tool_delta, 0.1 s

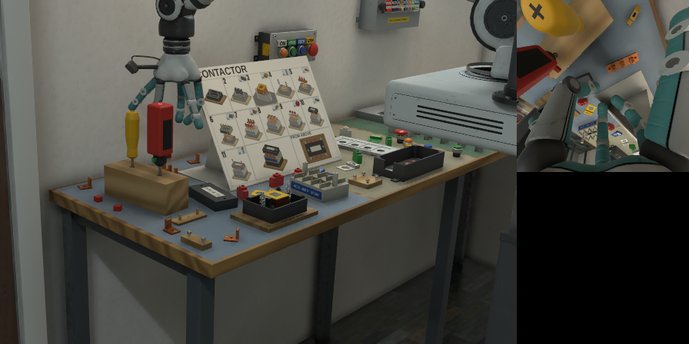R -168 380 1562, 1 100 0, 67 0 74, 27, tips 0 -22 146, 112 -37 129, 13 18 146, -13 17 147, -111 -36 131. Base. Camera 548, 1 30 95, 100 -4 0

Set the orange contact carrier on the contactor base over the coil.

R526513552501501512501t500500500i500500500m500500500r500500499l498499498 B500500500
